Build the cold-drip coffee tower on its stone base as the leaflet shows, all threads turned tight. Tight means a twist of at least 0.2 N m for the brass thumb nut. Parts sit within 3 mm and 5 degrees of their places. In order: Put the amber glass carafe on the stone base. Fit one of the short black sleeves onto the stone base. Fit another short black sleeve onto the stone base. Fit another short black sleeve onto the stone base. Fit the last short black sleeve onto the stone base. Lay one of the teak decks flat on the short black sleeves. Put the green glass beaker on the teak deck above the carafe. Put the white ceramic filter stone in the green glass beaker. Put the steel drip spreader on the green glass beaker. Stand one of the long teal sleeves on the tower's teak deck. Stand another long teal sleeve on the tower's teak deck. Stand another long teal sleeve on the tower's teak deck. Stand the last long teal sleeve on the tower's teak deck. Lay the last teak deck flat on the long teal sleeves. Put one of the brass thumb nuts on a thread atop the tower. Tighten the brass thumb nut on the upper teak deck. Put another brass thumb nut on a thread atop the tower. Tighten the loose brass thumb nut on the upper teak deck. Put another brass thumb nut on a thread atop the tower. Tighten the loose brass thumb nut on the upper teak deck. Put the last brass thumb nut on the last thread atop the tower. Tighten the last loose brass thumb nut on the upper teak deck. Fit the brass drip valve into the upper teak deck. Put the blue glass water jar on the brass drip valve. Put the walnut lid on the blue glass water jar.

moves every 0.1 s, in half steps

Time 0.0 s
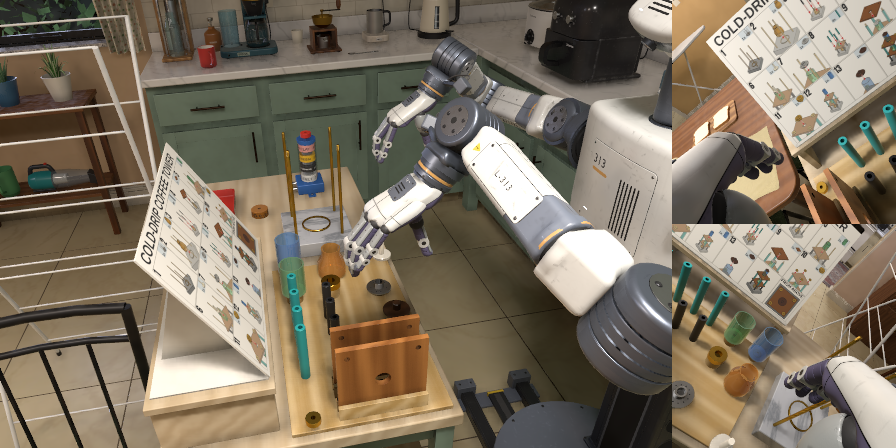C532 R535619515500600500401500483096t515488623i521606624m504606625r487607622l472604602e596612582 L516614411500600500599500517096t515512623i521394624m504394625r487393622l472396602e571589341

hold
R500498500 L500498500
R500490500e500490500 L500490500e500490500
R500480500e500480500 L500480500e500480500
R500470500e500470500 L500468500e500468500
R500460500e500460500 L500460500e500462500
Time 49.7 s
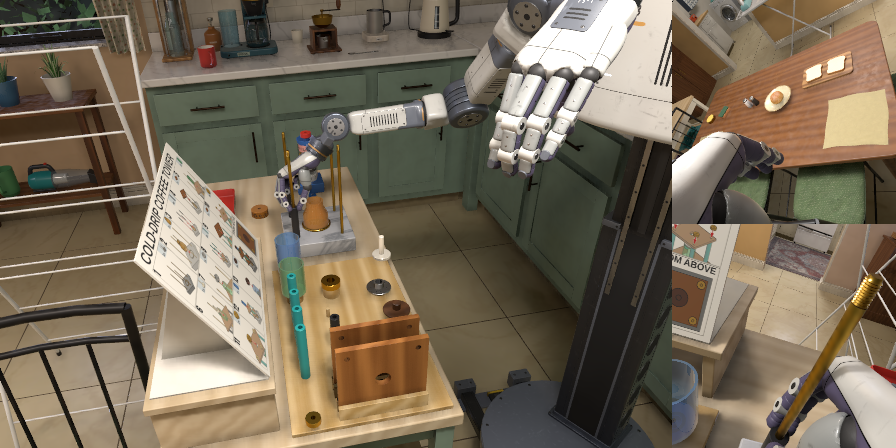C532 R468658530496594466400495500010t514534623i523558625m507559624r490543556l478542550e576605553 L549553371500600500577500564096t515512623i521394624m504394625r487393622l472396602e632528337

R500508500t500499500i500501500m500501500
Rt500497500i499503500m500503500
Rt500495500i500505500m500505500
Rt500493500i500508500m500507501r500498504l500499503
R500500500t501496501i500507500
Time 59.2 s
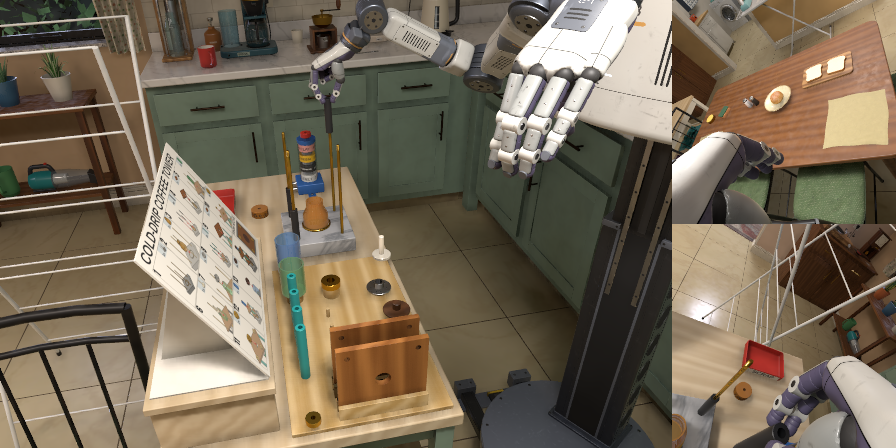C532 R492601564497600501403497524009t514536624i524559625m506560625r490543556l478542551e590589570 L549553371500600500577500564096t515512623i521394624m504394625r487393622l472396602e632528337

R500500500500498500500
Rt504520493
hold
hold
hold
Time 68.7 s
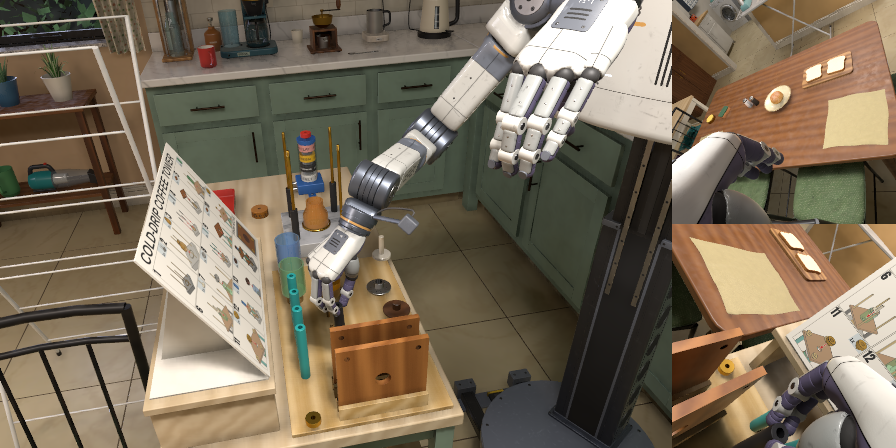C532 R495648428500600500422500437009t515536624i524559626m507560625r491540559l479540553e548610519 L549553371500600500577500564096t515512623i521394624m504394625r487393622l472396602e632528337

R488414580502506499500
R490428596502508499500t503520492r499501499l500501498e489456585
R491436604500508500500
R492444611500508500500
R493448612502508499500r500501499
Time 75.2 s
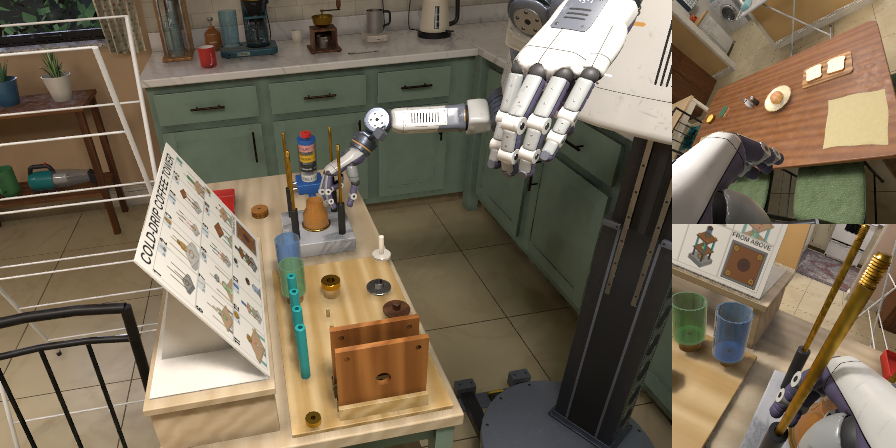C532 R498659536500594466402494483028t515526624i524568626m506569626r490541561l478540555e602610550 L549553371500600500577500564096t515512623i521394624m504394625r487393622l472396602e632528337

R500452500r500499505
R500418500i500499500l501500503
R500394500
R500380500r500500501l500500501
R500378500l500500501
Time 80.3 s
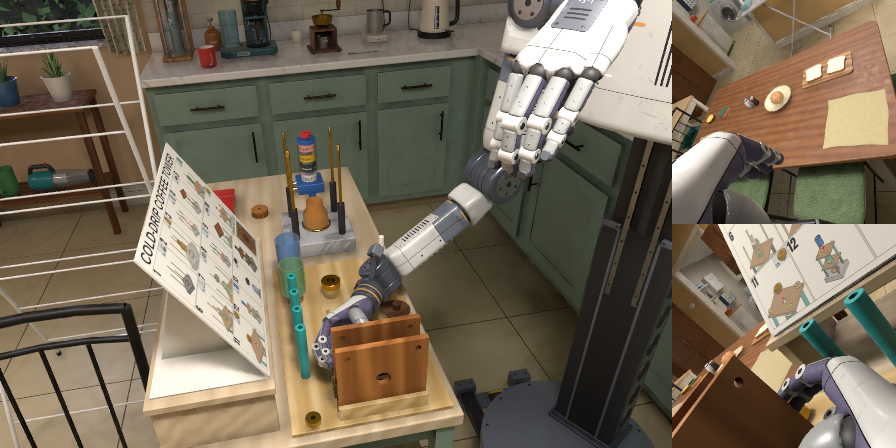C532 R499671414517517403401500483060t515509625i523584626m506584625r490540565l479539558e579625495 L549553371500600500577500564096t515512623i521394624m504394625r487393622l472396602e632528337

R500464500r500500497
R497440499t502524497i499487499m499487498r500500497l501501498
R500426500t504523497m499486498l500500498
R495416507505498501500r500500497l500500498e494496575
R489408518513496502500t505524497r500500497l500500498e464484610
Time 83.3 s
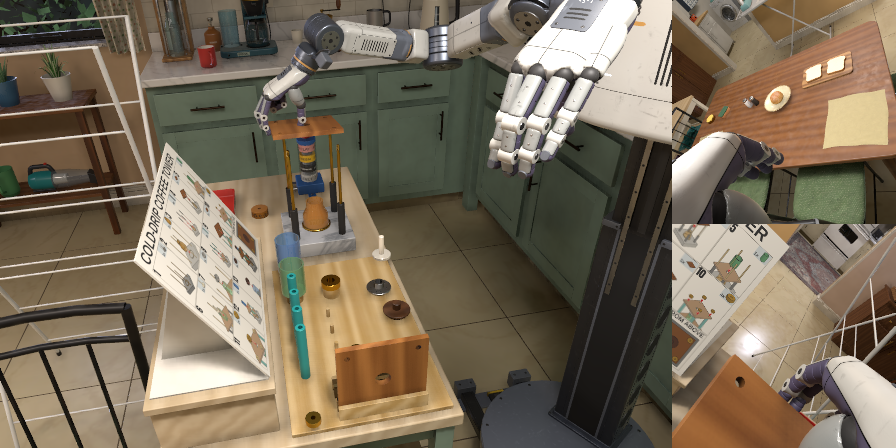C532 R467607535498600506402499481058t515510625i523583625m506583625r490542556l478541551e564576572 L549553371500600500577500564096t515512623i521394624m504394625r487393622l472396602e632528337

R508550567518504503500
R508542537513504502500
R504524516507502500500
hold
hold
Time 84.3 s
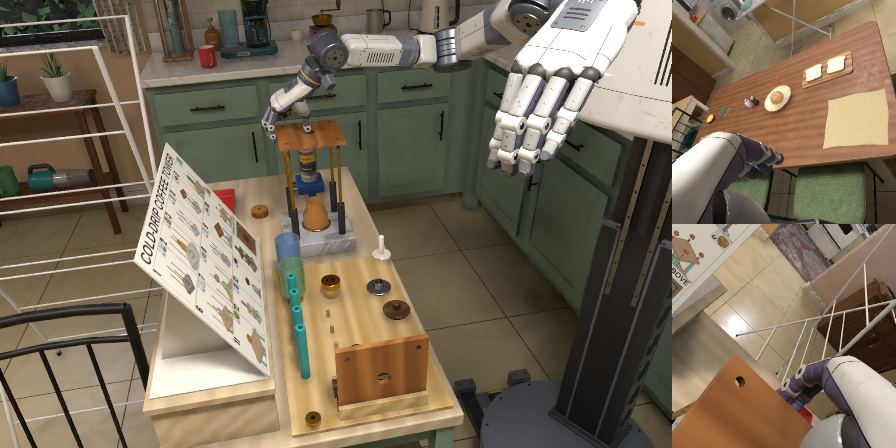C532 R468616545496598517402500482058t516510625i523583625m506583625r490542556l478541551e569578573 L549553371500600500577500564096t515512623i521394624m504394625r487393622l472396602e632528337

R501510497
R500512500
R500510500
R500510500
R500510500
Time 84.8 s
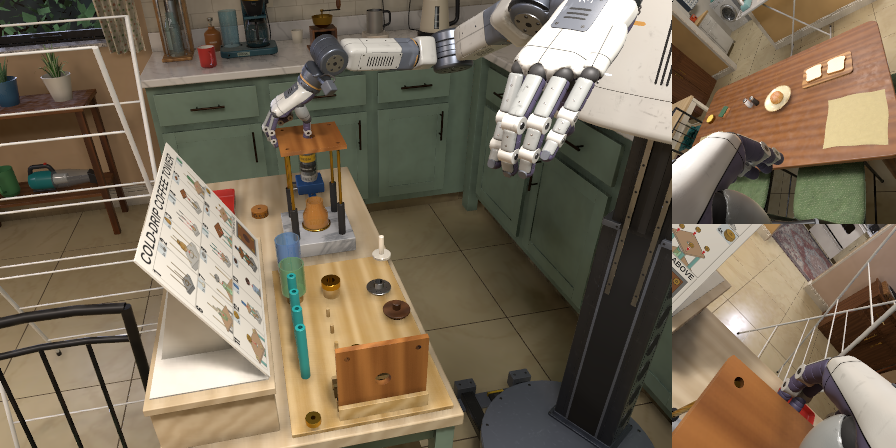C532 R468619545497598519402500482058t515510624i524583625m506583625r490543556l478541551e569578573 L549553371500600500577500564096t515512623i521394624m504394625r487393622l472396602e632528337

R500512500
R500512500
R502512499
R502510499
R500510500
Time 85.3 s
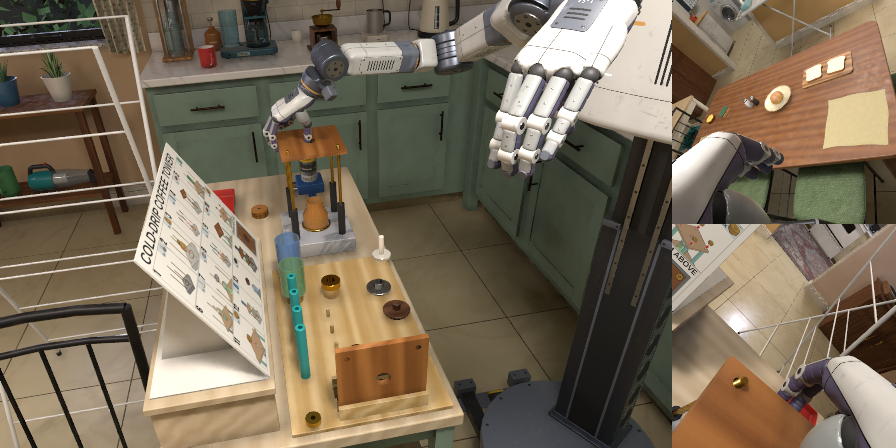C532 R468622545497598519402500482058t515510624i524583625m506583625r490543556l478541551e570579572 L549553371500600500577500564096t515512623i521394624m504394625r487393622l472396602e632528337

R500506500
hold
hold
hold
R499502498
hold
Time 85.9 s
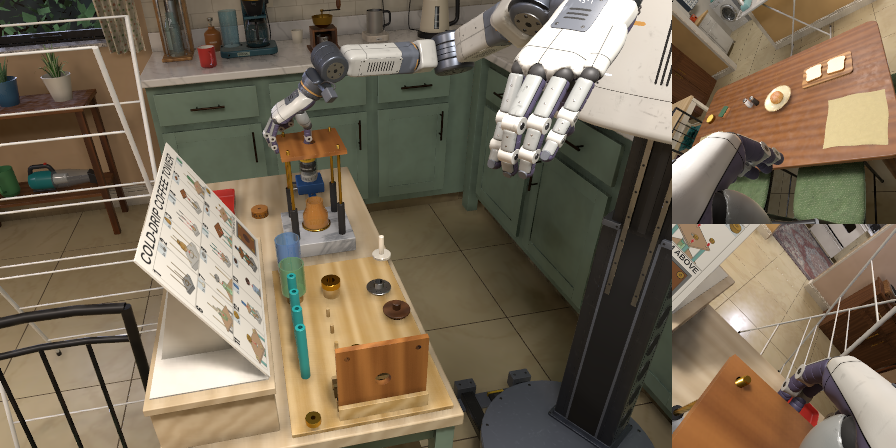C532 R468623545497598519402501482058t515510624i524583625m506583625r490543556l478541551e569579572 L549553371500600500577500564096t515512623i521394624m504394625r487393622l472396602e632528337

hold
R501500497
hold
R503502498
R503502501
R503502501
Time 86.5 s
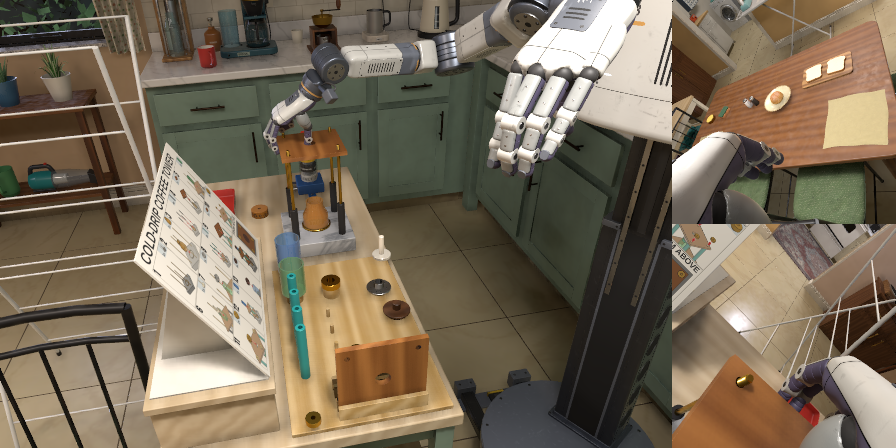C532 R468623545497598519402500482058t515510624i524583625m506583625r490543556l478541551e570580572 L549553371500600500577500564096t515512623i521394624m504394625r487393622l472396602e632528337

R501502502
R499502503
R499504503
R498502501
R497502499
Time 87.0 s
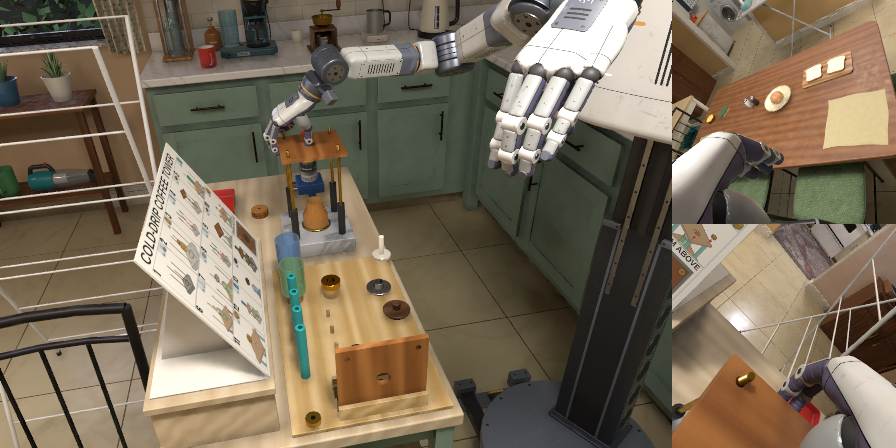C532 R468624545497598519402501482058t515510624i524583625m506583625r490543556l478541551e570580572 L549553371500600500577500564096t515512623i521394624m504394625r487393622l472396602e632528337

R496502498
R500504496
hold
R502502496
R502502499
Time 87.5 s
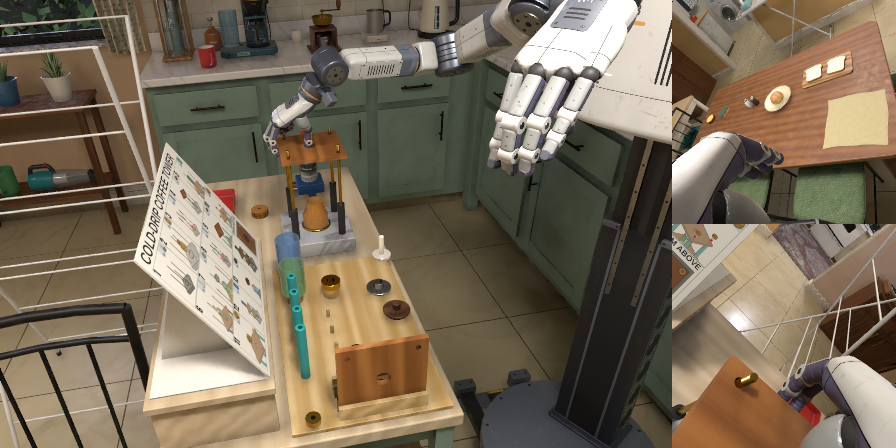C532 R468625544497598519402500482058t515509624i524583625m506583625r490543556l478541551e570580572 L549553371500600500577500564096t515512623i521394624m504394625r487393622l472396602e632528337

R502504499
R500502500
hold
hold
R500498500
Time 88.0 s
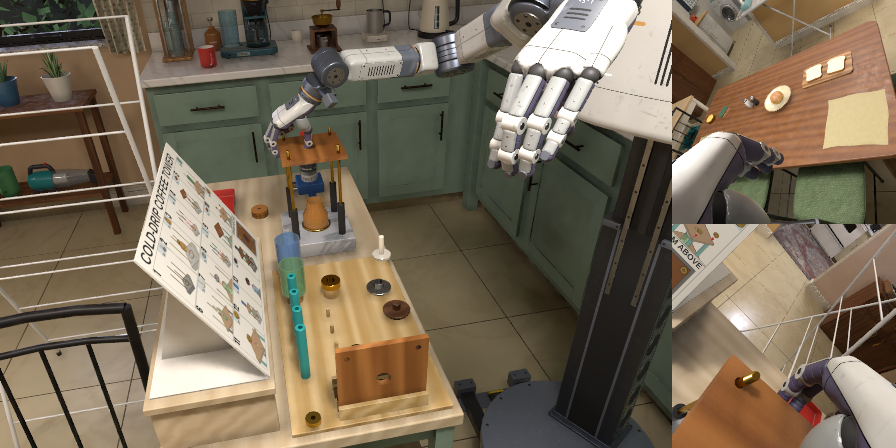C532 R468625545497598519402500482058t515509624i524583625m506583626r490543556l478541551e570580572 L549553371500600500577500564096t515512623i521394624m504394625r487393622l472396602e632528337

R500494500
R500488500
R500486500
R500486500
R500490500
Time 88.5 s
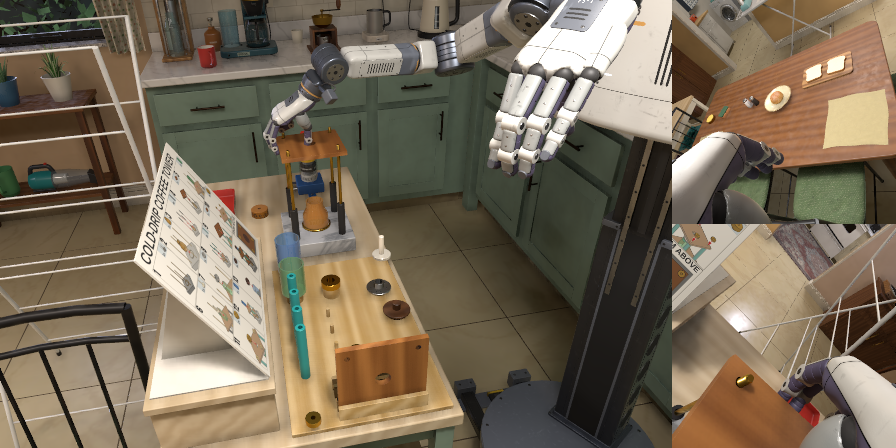C532 R468623545497598519402500482058t515509624i524583625m506583626r490543556l478541551e570580572 L549553371500600500577500564096t515512623i521394624m504394625r487393622l472396602e632528337

hold
Rt502525496
hold
hold
R500520500
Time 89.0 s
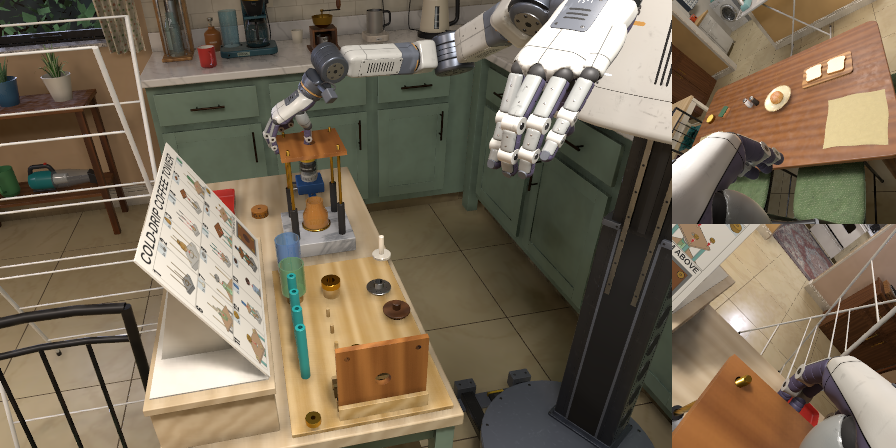C532 R468623545497598519402500482058t515510624i524583625m506583626r490543556l478541551e570580572 L549553371500600500577500564096t515512623i521394624m504394625r487393622l472396602e632528337

R500540500
R502558499
R502562499
R500564500500502500500
R500564500
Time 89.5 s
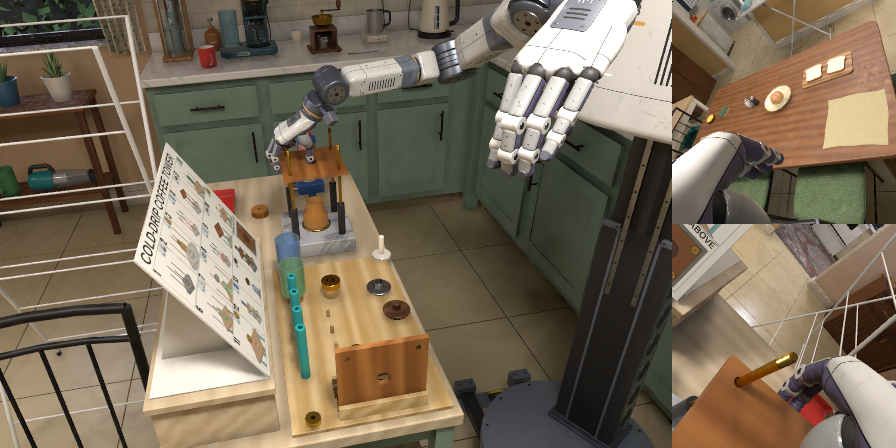C532 R468637545497598519401501483058t515510624i524583625m506583626r490543556l478541551e570583570 L549553371500600500577500564096t515512623i521394624m504394625r487393622l472396602e632528337

R500564500
R502564499
R502564499e499518487
R502562499e499518487
R500552500503502501500e497518486
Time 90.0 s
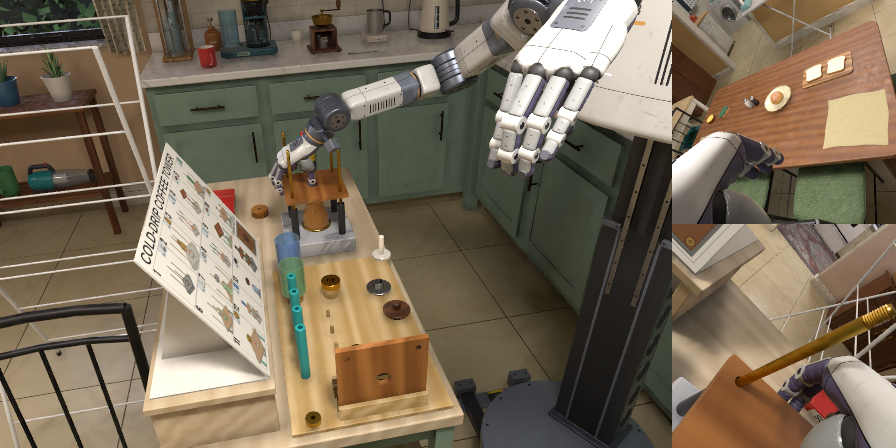C532 R468653545497598519401501483058t515510624i524583625m506583626r490543556l478541551e570589567 L549553371500600500577500564096t515512623i521394624m504394625r487393622l472396602e632528337

R500540500t501519498i499491499m499491498
R500522500t500506500i500497500m500497500
R501510502t500499500i500501500m500501500
R500502500t500497500i500503500m500503500
Rt500496500i500505500m500505500
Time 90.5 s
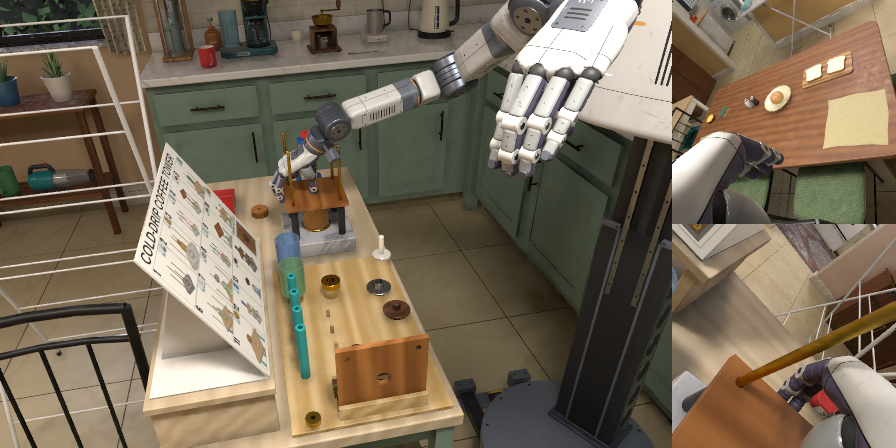C532 R468657545497598520401500484064t515507624i524585625m506585626r490543556l478541551e570591565 L549553371500600500577500564096t515512623i521394624m504394625r487393622l472396602e632528337

Rt500491500i500510500m500510500r500498504l500499502
Rt500494500i500507500m500507500r500499504l500498505
Rt500497500i500503500r500498507l500499504
R500484500498500501500
R500460500498502501500t500501500m500499500r500500504l501500502
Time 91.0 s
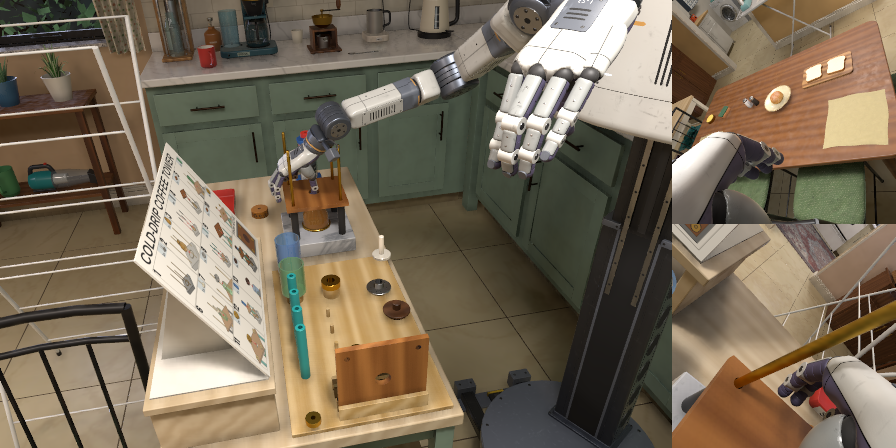C532 R468656545497598519401500484077t515501624i524593626m506593626r490540563l478540556e570591565 L549553371500600500577500564096t515512623i521394624m504394625r487393622l472396602e632528337

R500428496497510499500t500502500r500500503l501499504
R499404491495518499500t500510500i499496500m500496499r500500501l501499502
R499388478492526498500t500504500i500499500m500499499r500500502l500500502
R498386464490528499500t500512500i500494500m500494499r500500499l500500499
R496398445491530501500t500503500i500499500m500498500r500500501l500500501
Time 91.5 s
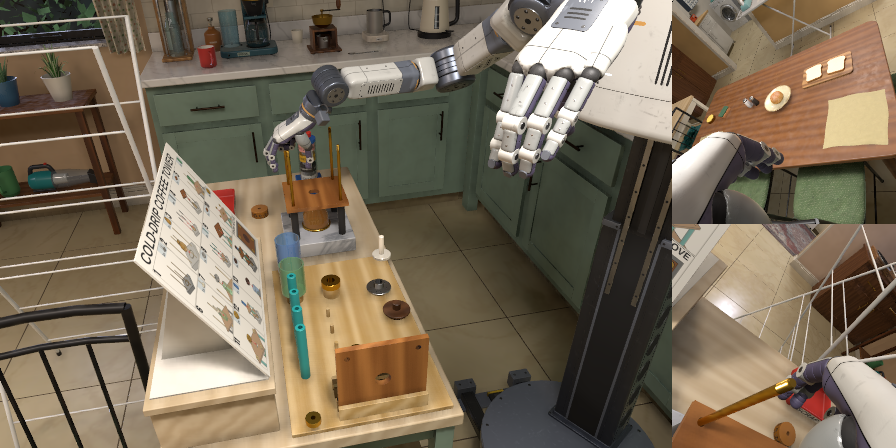C532 R468631539500599514400500502063t515510625i524588626m506588625r490541565l479539558e569587567 L549553371500600500577500564096t515512623i521394624m504394625r487393622l472396602e632528337

R496414424491530501500t500497500i500499500e452492484
R496442405493528500500e440494477
R498472393493528500500e434500466
R500506387493528500500
R501530389492528502500
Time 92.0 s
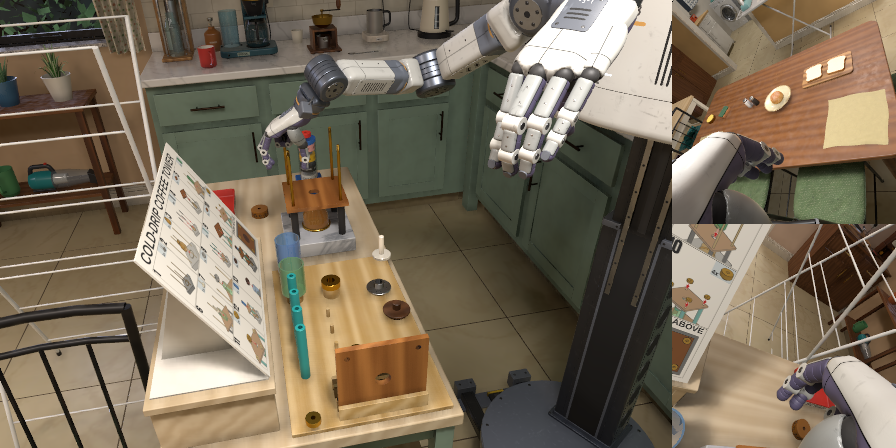C532 R468623515502600507403500526068t515505625i524588626m506588625r490540566l479539559e555588560 L549553371500600500577500564096t515512623i521394624m504394625r487393622l472396602e632528337

R502550395492524502500
R502566400492522502500
R504576406494522501500
R503582413495520503500
R503588417497516502500
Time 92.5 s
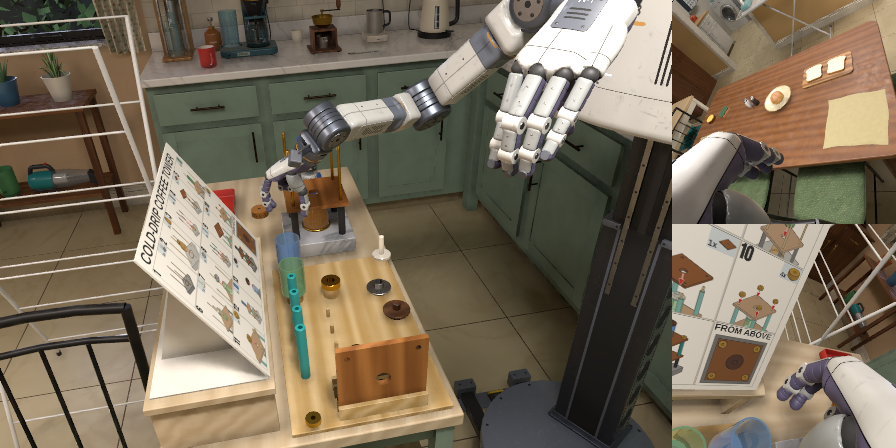C532 R468640492501600502410500543068t515505625i524588626m506588625r490540566l479539559e549600542 L549553371500600500577500564096t515512623i521394624m504394625r487393622l472396602e632528337

R505594424497514502500
R504590435498512501500
R504580451498508501500
R502556471
R500528488
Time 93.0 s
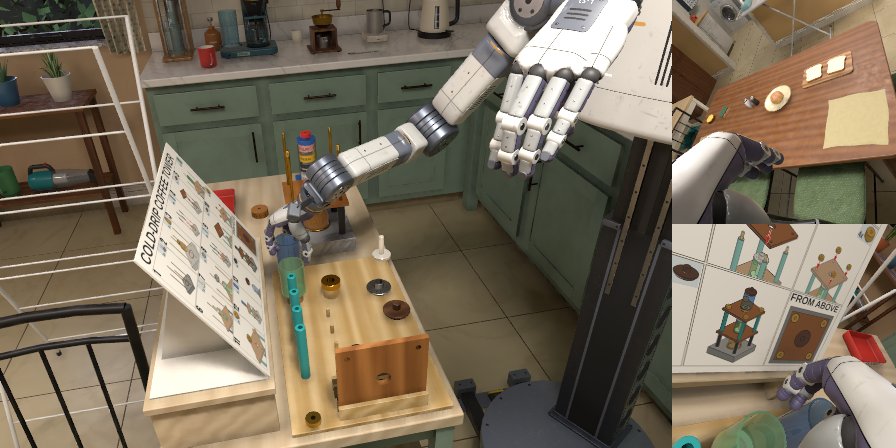C532 R469658479501600500413500550068t515505625i524588626m506588625r490540566l479539559e551609526 L549553371500600500577500564096t515512623i521394624m504394625r487393622l472396602e632528337

hold
R501500502
hold
R500502500
R500516500
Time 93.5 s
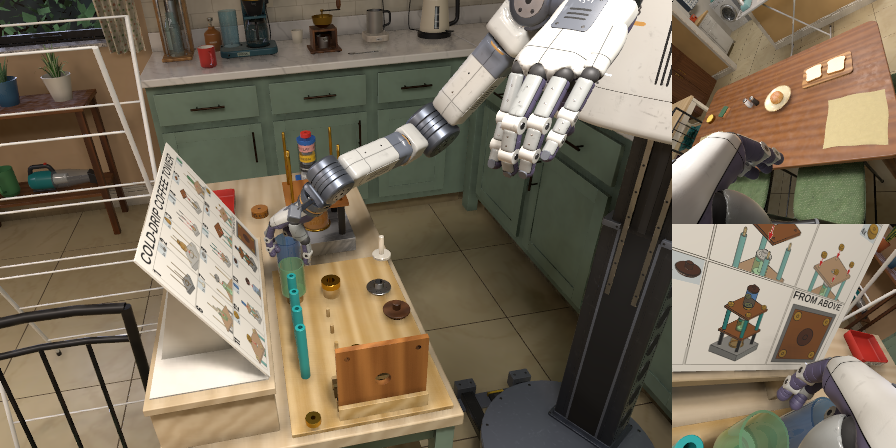C532 R469659479500600500413500550068t515505625i524588626m506588625r490540566l479539559e551610526 L549553371500600500577500564096t515512623i521394624m504394625r487393622l472396602e632528337

R499532503t500504500i500496500m500495501
R499542503
R500538500t500504500i500496500m500495500e502502496
R500524500t500504500i500496500m500495500
Rt500504500i500496500m500495500
